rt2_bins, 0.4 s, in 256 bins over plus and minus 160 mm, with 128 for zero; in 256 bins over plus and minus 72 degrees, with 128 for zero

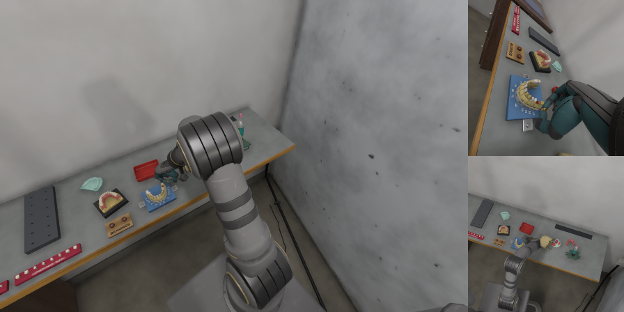R 497 13 61, 0 0 -100, 71 70 0, 1, tips 14 28 90, 16 47 92, 5 37 56. Base. Head -39 48. Camera 1 109 688, 52 -43 -74, -63 -78 0

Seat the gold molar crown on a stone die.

0 134 140 118 128 128 150 255 128 128 128 128 128 128 128 128 128 128 128 128 128 128
